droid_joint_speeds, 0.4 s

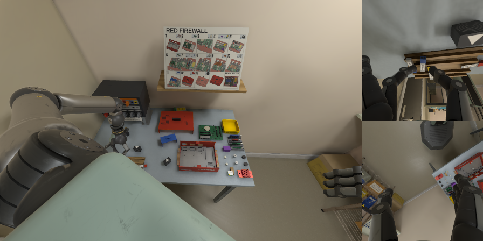R joints 152 53 -126 132 -81 37 70, 383 -270 1329, 0 0 -100, 0 100 0, 126, tips 0 -75 145, 23 74 147, 0 74 147, -23 74 147. L joints 25 81 -65 86 -73 2 -162, 216 555 918, -39 -11 -92, 29 -96 0, 26, tips 0 23 145, 23 -102 129, 0 -21 147, -23 -102 130. Torso joints 935. Base. Camera 118 45 1657, 53 36 -76, 56 -83 0

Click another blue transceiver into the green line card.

[0.00, 0.00, 0.00, 0.00, 0.00, 0.00, 0.00, 0.00, 0.000, 0.000, 0.000, 0.000, 0.000, 0.000, 0.000, 0.000, 0.000, 0.000, 0.000, 0.000, -0.01, -0.07, -0.01, -0.08, 0.00, -0.01, -0.04, 0.80, 0.000, 0.000, 0.000, 0.000, 0.000, 0.000, 0.000, 0.000, 0.000, 0.000, 0.000, 0.000, 0.000, 0.000, 0.000, 0.000]
